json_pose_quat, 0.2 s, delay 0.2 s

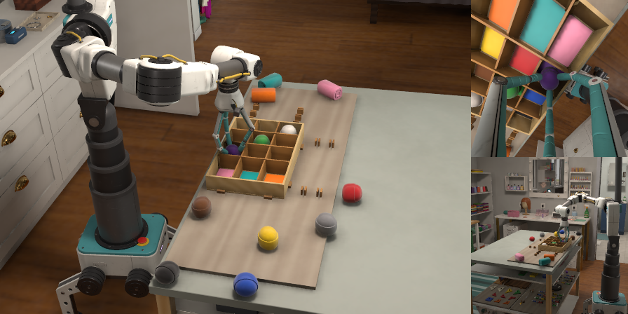R 447 -136 68, 0 0 -100, -99 15 0, 36, tips 0 -24 198, 21 13 199, -21 13 199. Base. Camera 668 -1788 1158, -11 82 -56, 99 10 -4
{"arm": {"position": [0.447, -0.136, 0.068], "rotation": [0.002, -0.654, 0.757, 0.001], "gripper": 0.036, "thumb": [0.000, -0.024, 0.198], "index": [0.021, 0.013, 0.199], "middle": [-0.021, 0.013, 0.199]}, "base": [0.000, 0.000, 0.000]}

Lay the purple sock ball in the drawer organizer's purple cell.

{"arm": {"position": [0.447, -0.136, 0.066], "rotation": [0.003, -0.654, 0.757, 0.000], "gripper": 0.023, "thumb": [0.000, -0.023, 0.198], "index": [0.020, 0.012, 0.198], "middle": [-0.020, 0.012, 0.198]}}
